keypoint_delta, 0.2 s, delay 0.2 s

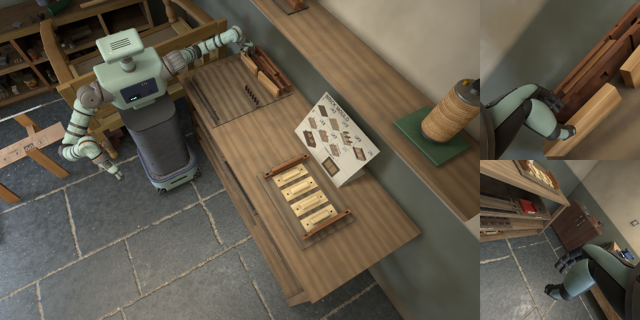R -598 1244 628, 0 100 0, 76 0 -66, 32, tips 13 17 104, 18 62 105, 3 62 105. L 58 1272 1530, 0 100 0, -88 0 -47, 36, tips 12 -15 105, 18 -63 105, 3 -64 105. Base. Camera 1388, 0 87 50, 100 0 0

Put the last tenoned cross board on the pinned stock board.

R500500500503500497496499503t500500500i501501500 L503511501505501503497500499t500500500i500500500m500500500 B500500500
